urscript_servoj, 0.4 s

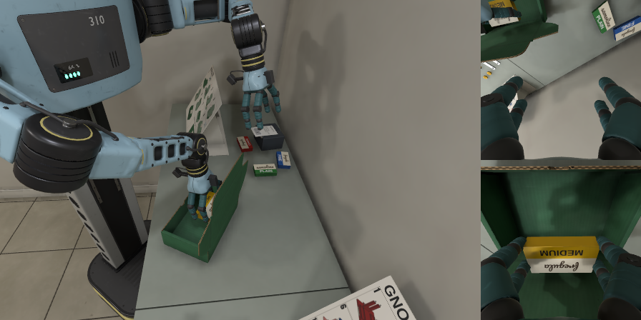R joints 73 -4 -118 83 60 -62 1, 381 86 916, 22 4 -97, -20 98 0, 90, tips 19 -52 131, 19 53 131, -19 53 131, -19 -52 132. L joints 101 78 -100 132 74 -77 -32, 438 272 1169, 37 0 -93, -2 100 0, 101, tips 19 58 131, 19 -58 131, -19 -58 132, -19 58 131. Torso joints 881. Base. Camera 684 -289 1524, -36 66 -66, 84 54 8
servoj([1.2810, -0.0653, -2.0562, 1.4556, 1.0467, -1.0789, 0.0113]) # right
rq_move(51) # right
set_thumb([0.019, -0.052, 0.131]) # right
set_index([0.019, 0.053, 0.131]) # right
set_middle([-0.019, 0.053, 0.131]) # right
set_ring([-0.019, -0.052, 0.132]) # right
servoj([1.7655, 1.3624, -1.7497, 2.3104, 1.2948, -1.3404, -0.5672]) # left
rq_move(26) # left
set_thumb([0.019, 0.058, 0.131]) # left
set_index([0.019, -0.058, 0.131]) # left
set_middle([-0.019, -0.058, 0.132]) # left
set_ring([-0.019, 0.058, 0.131]) # left
set_torso([0.881])
set_base([0.000, 0.000, 0.0000])

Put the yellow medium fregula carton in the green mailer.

servoj([1.1048, -0.1572, -2.1067, 1.1277, 1.0162, -0.9436, -0.1147]) # right
rq_move(85) # right
set_thumb([0.019, -0.038, 0.132]) # right
set_index([0.019, 0.031, 0.132]) # right
set_middle([-0.019, 0.032, 0.132]) # right
set_ring([-0.019, -0.031, 0.132]) # right
servoj([1.7658, 1.3630, -1.7495, 2.3121, 1.2945, -1.3409, -0.5663]) # left
rq_move(27) # left
set_thumb([0.019, 0.059, 0.131]) # left
set_base([0.000, 0.000, -0.0006])
